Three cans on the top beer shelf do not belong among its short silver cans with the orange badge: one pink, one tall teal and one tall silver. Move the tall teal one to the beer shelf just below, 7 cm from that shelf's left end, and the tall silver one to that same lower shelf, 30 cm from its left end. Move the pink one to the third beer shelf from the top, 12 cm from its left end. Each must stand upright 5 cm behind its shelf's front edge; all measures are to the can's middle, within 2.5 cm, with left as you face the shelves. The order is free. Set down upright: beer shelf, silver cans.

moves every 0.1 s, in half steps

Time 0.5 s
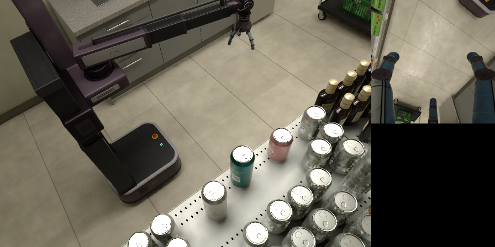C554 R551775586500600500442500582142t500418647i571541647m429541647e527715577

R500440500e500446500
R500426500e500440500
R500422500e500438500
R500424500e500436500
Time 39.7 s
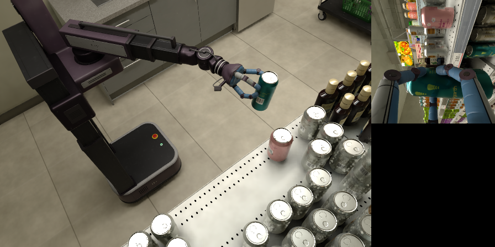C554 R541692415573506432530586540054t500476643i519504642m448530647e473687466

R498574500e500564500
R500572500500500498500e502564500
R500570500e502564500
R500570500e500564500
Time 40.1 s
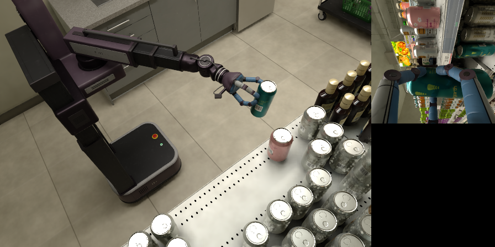C554 R541703415573508432529586541054t500476643i519504642m448530647e473697466

R498568500e500564500
R498568500e500564500
R498568500e500564500
R500568502i486502495e500564500
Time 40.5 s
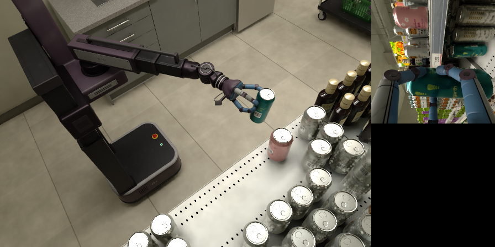C554 R541713414573508432529586541054t500476643i519504642m448530647e473707466

R500568502e500564500
R500566502e500564500
R500566500e500564500
R498566500e500564500
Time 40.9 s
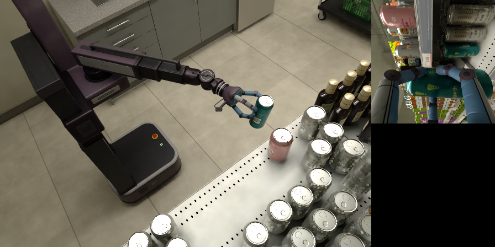C554 R541722415573508432529586541054t500475643i519504642m448530647e473717466

R498568500e500564500
R498566500e500564500
R500566500e500564500
R500568500e500564500
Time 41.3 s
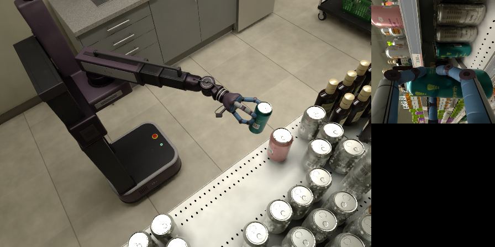C554 R541733414573508432529586541054t500475643i519504642m448530647e473727466

R500568502t501504498e500564500
R498566502t501504498i487503495e500564502
R498566502t501505498e500564502
R498562500t501505498i486502494m523480497e500564500
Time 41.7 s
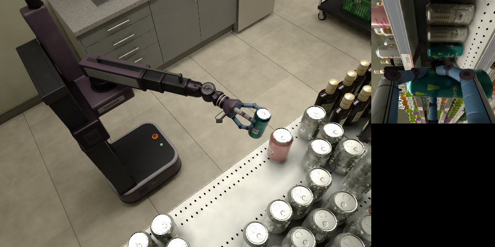C554 R541743415573508432529586541054t500475643i519504642m448530647e473737466

R500556500t501506498i485502494e500564500
R500546500t501506498e500556500
R500534500i487499494m527484497e500542500
R500520500t500505498e500524500
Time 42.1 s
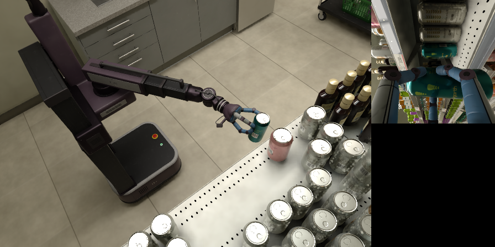C554 R541750415573506432530586540053t500476643i519504642m449531647e473746466

hold
Rt500504499i487501495m523482498
Rt500503499i487502496m521481498
Ri488503496m520481498
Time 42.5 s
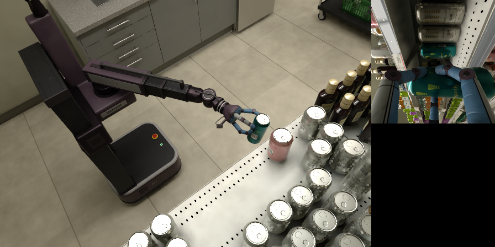C554 R541751414573506432530586540053t500476643i519503642m450533647e473747466

Rt500502499
Ri489504496m519481498
Ri489505497m518481499
R504494496500500498500
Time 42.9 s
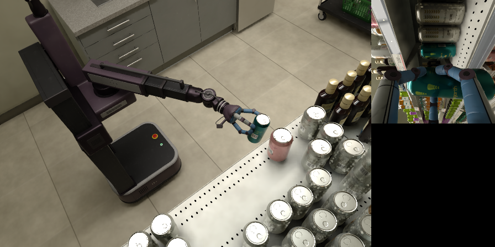C554 R541751414573506432530586540053t500476643i519503642m449531647e473747466

R512488488498500494500
R526478476496500490500i489504496m521482498
R539470467494500486500t500503499i488503496m522481498
R549468457494500484500
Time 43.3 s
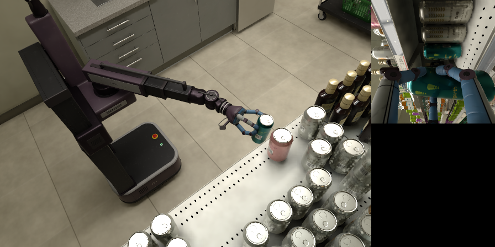C554 R545748411574501432534586539053t500476643i519504642m448531647e476747463

R555468451494500484500t500504499i487503496
R557472449494500486500
R557476449
R555482453496500492500i488503496
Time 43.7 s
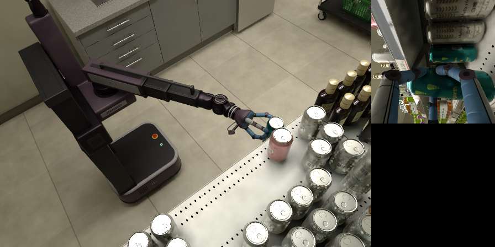C554 R554744403573495432540584536053t500476643i519504642m448530647e485747456

R553488455t500503498m521482498
R547490459i489504496m520482498
R539494465t500502499i490504497
R528494474500500498500i489504496
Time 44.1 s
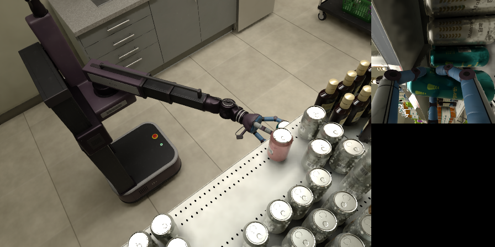C554 R561743397573493432541584535053t500476643i519504642m448530647e492747450

R518496484500500498500t500503499i488503496m522481498
R508496492
Rt500504499
hold
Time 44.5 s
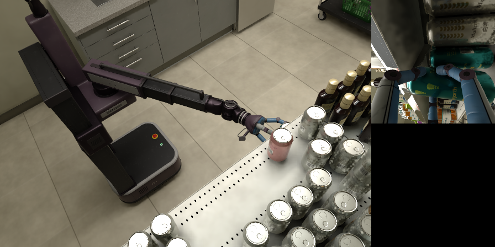C554 R563742395573492432541584535053t500476643i519504642m448530647e495747448

Rt500504498
R500498500
Rm522482498
hold
R500496500498500498500i487502495
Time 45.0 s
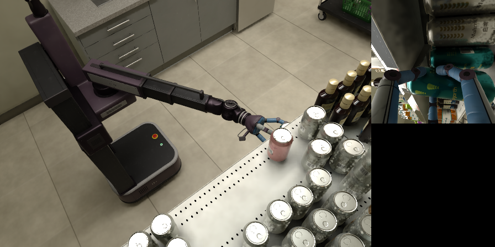C554 R563742395573492432541584535053t500476643i519504642m448530647e495747448

R500492500496500498500t500505498m523481497
R500488500494500498500i486502495m524481497
R500486500490502500500
R498484498490502500500
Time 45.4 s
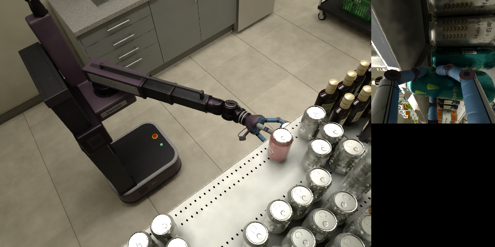C554 R563741395573491433541585533053t500476643i519504642m448530647e495747447

R498484500490502500500i487502495
R498486500492500498500
R500490500
R500494500
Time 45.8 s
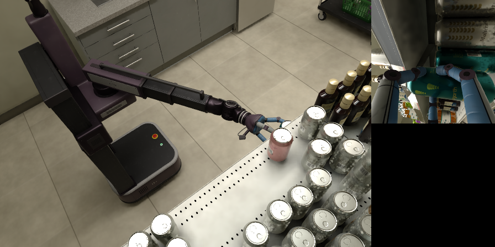C554 R563739395573487433541586529053t500476643i519504642m448530647e495747447

hold
Rt500504498
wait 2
R500504500t500505498i486502495e500506500
R500518500m525481497e500520500
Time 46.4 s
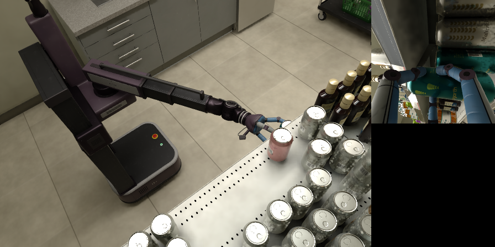C554 R563739395573487433542586528053t500476643i519504642m448530647e495747447

R500538500e500538500
R498554500e500552500
R498564502e500560502
R498560502e500562502
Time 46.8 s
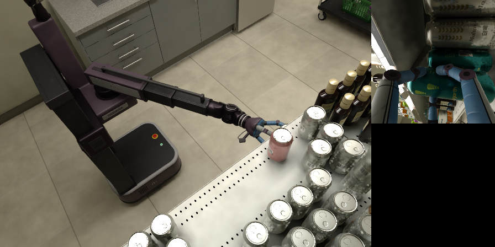C554 R563746395573487433541586529053t500476643i519504642m448530647e495754447

R500548502e502552500
hold
R500512500
hold
